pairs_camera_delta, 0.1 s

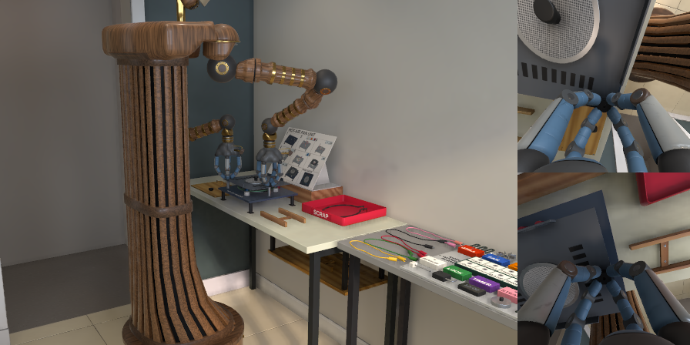R 52 49 2743, -1 98 22, -48 19 -86, 21, tips 0 -20 177, 21 -1 177, 1 20 176, -19 1 177. L -161 15 2893, 0 97 23, 0 23 -97, 21, tips 0 20 177, 20 -1 177, -2 -20 176, -21 1 177. Base. Camera 789, 0 -98 -22

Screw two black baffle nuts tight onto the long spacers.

R: position x=+1 y=+0 z=+0 rotation rx=-0.1 ry=+25.8 rz=+5.9 grip=-16 thumb thumb_x=+0 thumb_y=+17 thumb_z=-9 index index_x=-24 index_y=+1 index_z=-15 middle middle_x=-1 middle_y=-23 middle_z=-13 ring ring_x=+24 ring_y=-1 ring_z=-15 | L: position x=+0 y=-2 z=+0 rotation rx=-0.1 ry=+26.4 rz=+5.5 grip=-15 thumb thumb_x=+0 thumb_y=-14 thumb_z=-8 index index_x=-19 index_y=+2 index_z=-11 middle middle_x=+2 middle_y=+18 middle_z=-10 ring ring_x=+21 ring_y=-2 ring_z=-12
